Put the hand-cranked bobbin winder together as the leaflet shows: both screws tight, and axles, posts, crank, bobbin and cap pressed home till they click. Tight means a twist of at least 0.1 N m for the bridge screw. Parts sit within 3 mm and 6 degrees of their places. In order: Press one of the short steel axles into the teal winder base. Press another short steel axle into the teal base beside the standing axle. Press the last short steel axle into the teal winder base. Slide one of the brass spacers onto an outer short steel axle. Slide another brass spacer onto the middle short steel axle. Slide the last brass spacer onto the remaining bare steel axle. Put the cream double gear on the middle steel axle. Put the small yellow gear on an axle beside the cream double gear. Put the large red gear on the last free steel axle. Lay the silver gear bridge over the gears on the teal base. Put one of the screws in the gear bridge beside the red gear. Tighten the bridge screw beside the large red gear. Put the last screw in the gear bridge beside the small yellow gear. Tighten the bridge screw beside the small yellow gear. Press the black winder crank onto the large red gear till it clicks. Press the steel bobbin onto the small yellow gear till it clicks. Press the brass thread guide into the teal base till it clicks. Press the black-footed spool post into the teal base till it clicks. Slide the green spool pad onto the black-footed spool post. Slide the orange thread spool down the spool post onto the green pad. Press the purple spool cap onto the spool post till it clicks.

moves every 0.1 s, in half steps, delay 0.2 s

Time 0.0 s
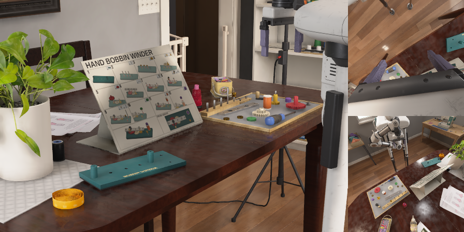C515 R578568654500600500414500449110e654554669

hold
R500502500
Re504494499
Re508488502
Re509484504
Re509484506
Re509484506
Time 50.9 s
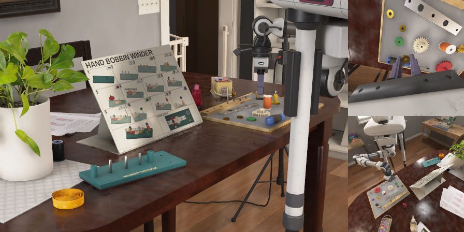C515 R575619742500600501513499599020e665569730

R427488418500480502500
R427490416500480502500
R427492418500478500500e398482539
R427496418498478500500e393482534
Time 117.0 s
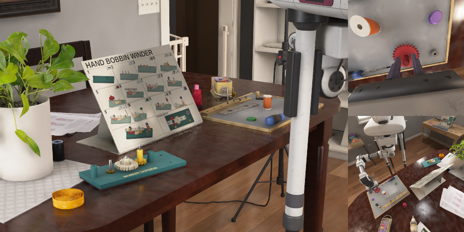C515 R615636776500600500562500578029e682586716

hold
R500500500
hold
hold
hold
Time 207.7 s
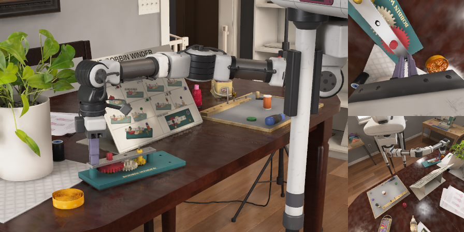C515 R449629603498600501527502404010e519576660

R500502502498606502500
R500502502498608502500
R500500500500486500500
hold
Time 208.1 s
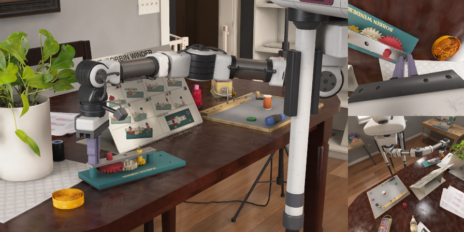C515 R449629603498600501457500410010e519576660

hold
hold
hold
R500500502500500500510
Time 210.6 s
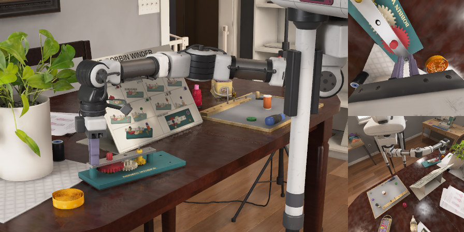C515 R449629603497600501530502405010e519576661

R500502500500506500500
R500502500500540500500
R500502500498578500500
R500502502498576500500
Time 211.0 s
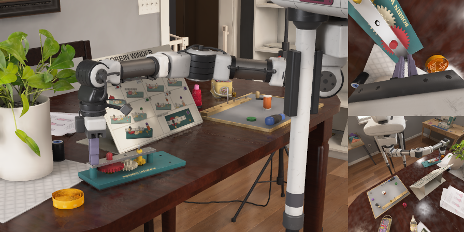C515 R449629603497600501519502402010e519576661

R500502502498554500500
R500502502498540500500
R500502502500536500500
R500502502500536500500
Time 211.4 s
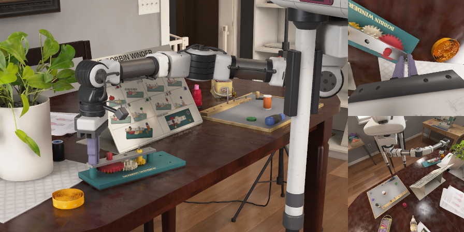C515 R449629603498600501474500403010e519576661

R501502504500536500500
R501502504500536500500
R501502504500536500500
R500500500500490500500
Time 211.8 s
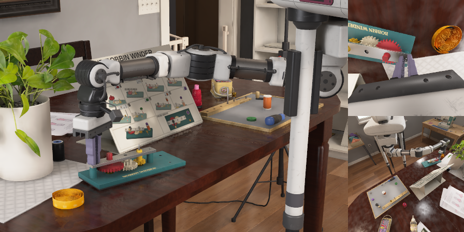C515 R449629603498600501450500413010e519576660

hold
hold
hold
hold
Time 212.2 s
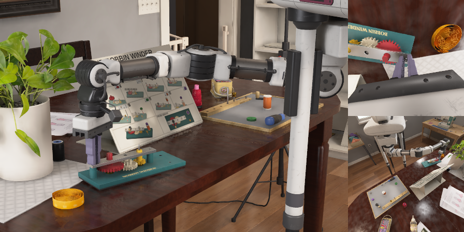C515 R449629603497600501454499411010e519576660

R500500502500500500510
R500500502500500500508
hold
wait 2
R502494500
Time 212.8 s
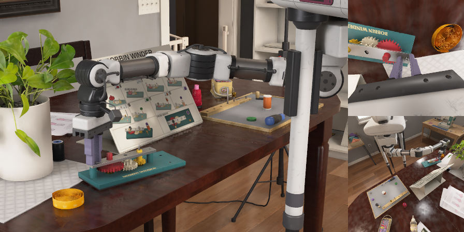C515 R449629603498600501454499411018e519576661

R502492502500488500482
R502494502502452500500
R499498504504418501500
R500498500502402498500
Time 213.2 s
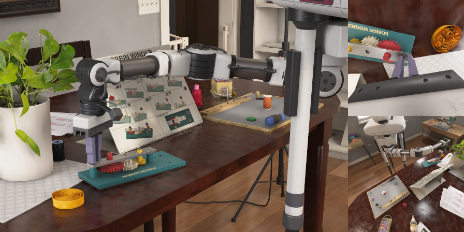C515 R449628603497600501461500408000e519575661

R500500498502402498500
R500500498502402500500
R500502500502412500500
R500508500502450500500
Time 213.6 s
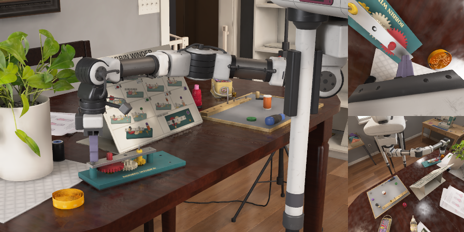C515 R449628603498600501530501405000e519576661

R500514500502484500500
R500520500
R500524500
hold
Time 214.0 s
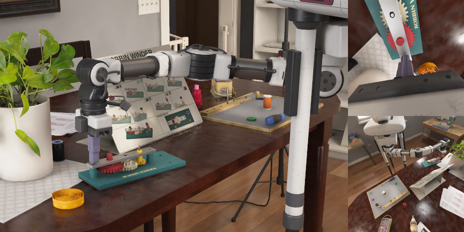C515 R449629603497600501559502419000e519576661

R500526502
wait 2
R500536502
R500546502500508498500
R498548502498544498500
R498548502499584496500
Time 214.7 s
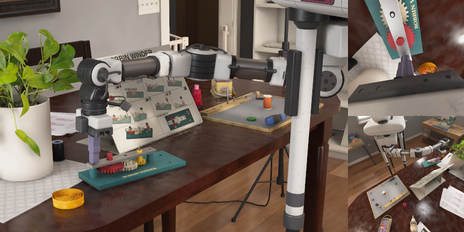C515 R449629603496600500559503419000e519576662

R498548502499604496500
R499548504497608495500
R499548506497608495500
R499548506499606496500
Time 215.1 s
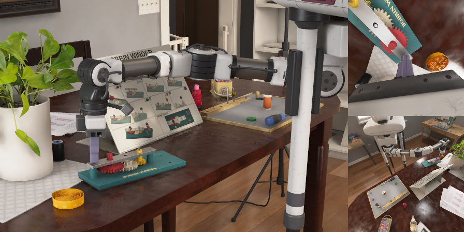C515 R449629602496600500503500400000e519576661

R499548506499606496500
R500548508497608495500
R500548508497608495500
R502548511499608494500
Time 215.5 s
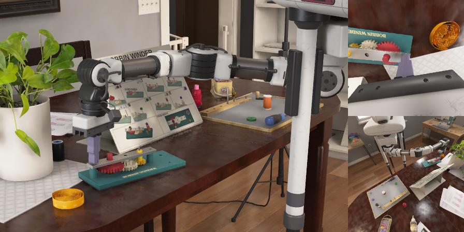C515 R449629602495600500432497427000e519576661

R504548511499608494500
R504548511499608494500
R506548511497608493500
R508548510497608493500
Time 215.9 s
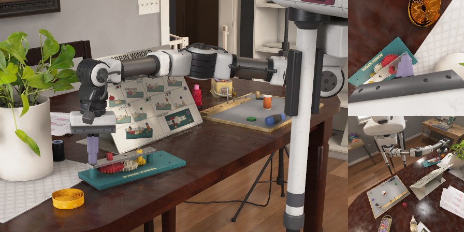C515 R448629602495600500400495496000e519575661

R508548510498608491500
R511548508498608491500
R511548506498608491500
R511550504500600492500
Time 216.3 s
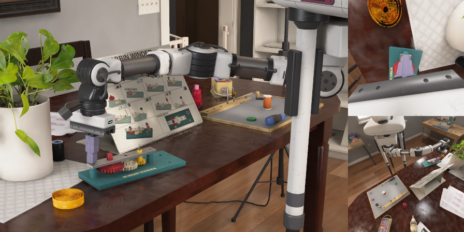C515 R448629602495600499427497568000e519574661

R510550502500564492500
R510548500501526494500
hold
hold
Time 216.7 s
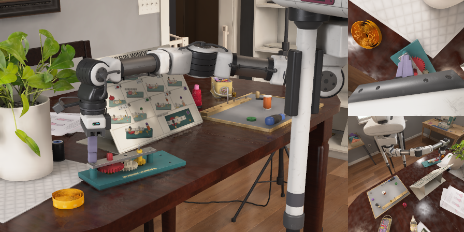C515 R448629603495600500475499597000e519574662

R511514498
R509484498502500492520
R507478497
R502482498500494498500
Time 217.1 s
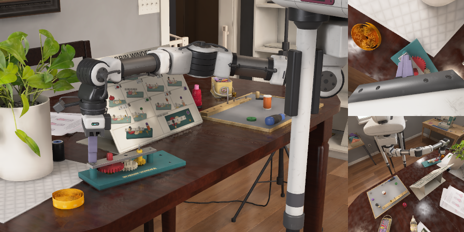C515 R449629603496600501476499597000e520573661

R500496500502456500500
R498502500502414500500
R498502500502394498500
R500500500504390499500
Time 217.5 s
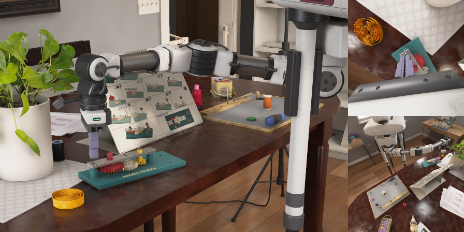C515 R449626603497600501455498589016e520573660

R500500500504388501500
R500502500502388500500
R500502502502390498500
R500502500504390499500
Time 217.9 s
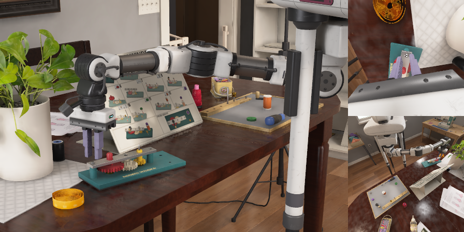C515 R449625603497600501404497527020e520573660

R500502500504390501500
R500502500502390500500
R500500500502390498500
R500500500504390499500
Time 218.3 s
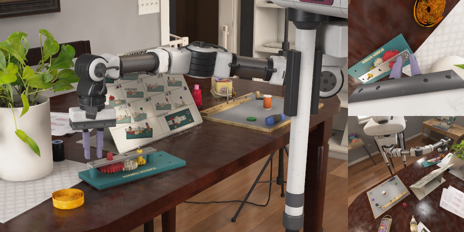C515 R449626603497600501415498448020e519574660

R500500500504390501500
R500500500504390501500
R500500500504390499500
R500502500502396498500
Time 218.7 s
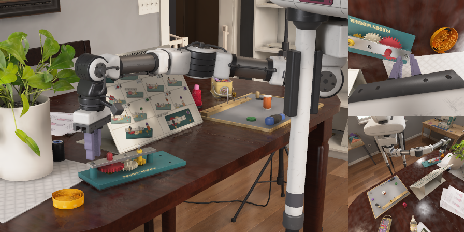C515 R449626603497600501480500402020e519574660

R500502500502434498500
hold
hold
hold
